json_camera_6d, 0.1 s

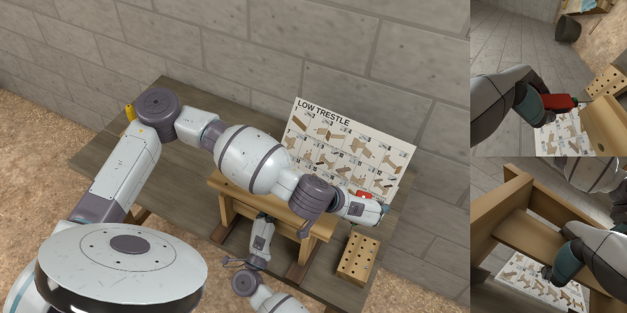R 130 167 1315, 47 -55 69, 5 -76 -65, 23, tips 22 30 149, 30 80 151, 6 66 152. L 342 134 1102, 31 -4 95, -92 -27 29, 35, tips 19 -28 153, 27 -83 154, 5 -84 154. Base. Camera 1222, -4 -64 -77
{"right": {"position": [0.130, 0.167, 1.315], "rotation": [-0.879, -0.342, 0.331, 0.052, -0.760, -0.648], "gripper": 0.023, "thumb": [0.022, 0.030, 0.149], "index": [0.030, 0.080, 0.151], "middle": [0.006, 0.066, 0.152]}, "left": {"position": [0.342, 0.134, 1.102], "rotation": [-0.240, 0.963, 0.124, -0.918, -0.267, 0.292], "gripper": 0.035, "thumb": [0.019, -0.028, 0.153], "index": [0.027, -0.083, 0.154], "middle": [0.005, -0.084, 0.154]}, "base": [0.000, 0.000, 0.000]}

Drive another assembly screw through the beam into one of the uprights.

{"right": {"position": [0.130, 0.167, 1.315], "rotation": [-0.881, -0.340, 0.330, 0.056, -0.767, -0.640], "gripper": 0.007, "thumb": [0.026, 0.071, 0.136], "index": [0.030, 0.065, 0.147], "middle": [0.006, 0.058, 0.149]}, "left": {"position": [0.360, 0.169, 1.075], "rotation": [-0.231, 0.965, 0.125, -0.923, -0.258, 0.286], "gripper": 0.020, "thumb": [0.023, -0.079, 0.132], "index": [0.029, -0.049, 0.141], "middle": [0.007, -0.065, 0.147]}, "base": [0.000, 0.000, 0.000]}
